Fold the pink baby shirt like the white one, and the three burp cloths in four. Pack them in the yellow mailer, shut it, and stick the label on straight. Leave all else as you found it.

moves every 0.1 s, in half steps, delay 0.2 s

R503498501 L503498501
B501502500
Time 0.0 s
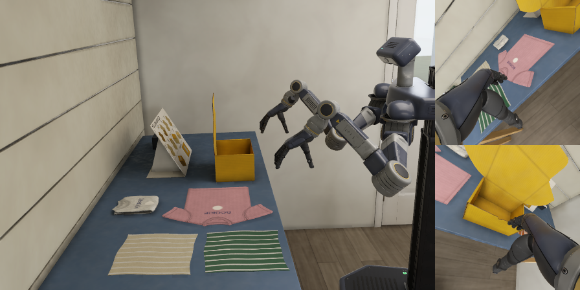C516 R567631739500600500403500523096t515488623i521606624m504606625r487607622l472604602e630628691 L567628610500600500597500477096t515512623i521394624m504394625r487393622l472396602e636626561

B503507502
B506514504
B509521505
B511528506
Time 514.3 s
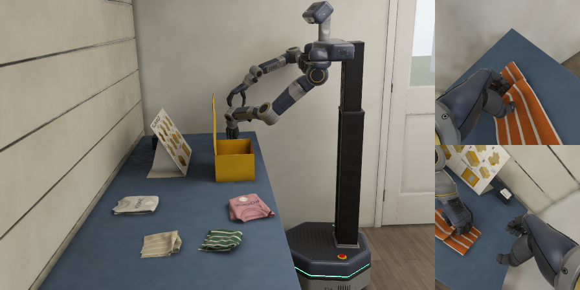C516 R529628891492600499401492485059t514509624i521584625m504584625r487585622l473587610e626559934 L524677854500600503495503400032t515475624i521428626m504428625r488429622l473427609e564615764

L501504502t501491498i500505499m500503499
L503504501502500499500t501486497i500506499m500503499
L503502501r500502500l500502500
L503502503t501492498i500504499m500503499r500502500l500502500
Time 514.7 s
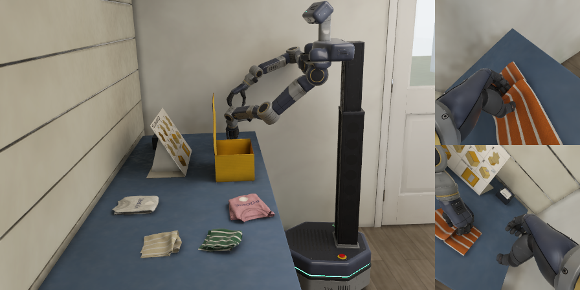C516 R529628891492600499401492485059t514509624i521584625m504584625r487585622l473587610e626559934 L524678855500600503495503400025t515471623i521432625m504431625r488433622l472432609e564614765

L503500503i500504499r500502500l500502500
L502500499502500499500t500497500m500502500r500502500l500502500
Lr500502500
Lt500498500i500502500m500502500l500502500
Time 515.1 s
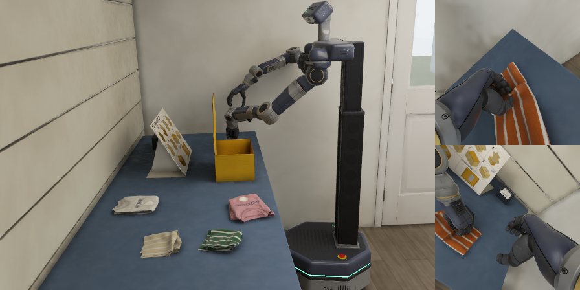C516 R529628892492600499401492485059t514509624i521584625m504584625r487585622l473587610e626559934 L524678856500600504495504400011t516462621i521437624m504434624r488436622l472434609e564615766

Lt500497499i500503500m500502500r500502500l500502500
R501500497 Lm500502500
Lt500499500r500502500l500502500
Lt499502501i500501500
Lt499504502i500499501
Lt499505502m500500501r500501500l500501500
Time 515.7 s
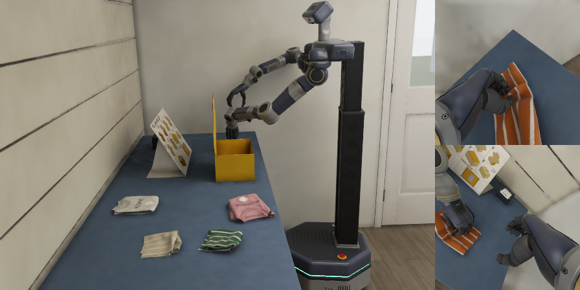C516 R529628892492600499401492485059t514509624i521584625m504584625r487585622l473587610e626559934 L524678856500600505495505400008t516461622i521439624m504436624r488439622l472438609e564615766

Lt499503501r500501500
L502500499t500497499i500502499m500502500r500502500l500501500
L503500501t500495499i500503499l500501500
L503500503t501493498i500504499m500503499
L503500503503500501500
L503500503m500502500r500501500l500501500
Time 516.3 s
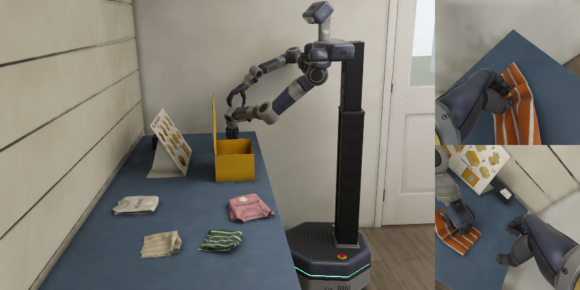C516 R529628891492600499401492485059t514509624i521584625m504584625r487585622l473587610e626559934 L524678856500600505495505400006t516460622i521441624m504438624r488441622l472439609e564615766

L503500501502500499500t500495499
L503500501504500499500i500502500m500502500l500501500
Li500503500r500501500l500501500
L502500499503500501500t500494498m500503499l500502500
